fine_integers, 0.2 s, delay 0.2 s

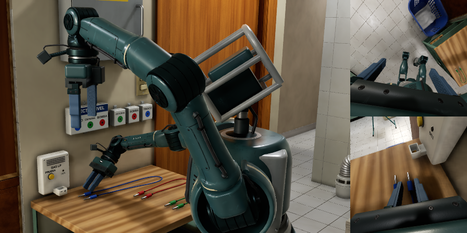R 582 -506 34, 47 54 -70, 75 -66 -2, 28. L 387 154 468, 0 0 -100, 0 -100 0, 110. Base. Camera 85 1125 690, 10 -97 -21, -99 -10 2
58244,-50605,3420,-23940,-10687,-10018,2845,38721,15381,46803,31407,17,5,11000,0,0,0

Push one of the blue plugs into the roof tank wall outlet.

58296,-50625,1530,-24004,-10651,-10059,2845,38711,15389,46807,31406,20,9,11000,-2,-3,0
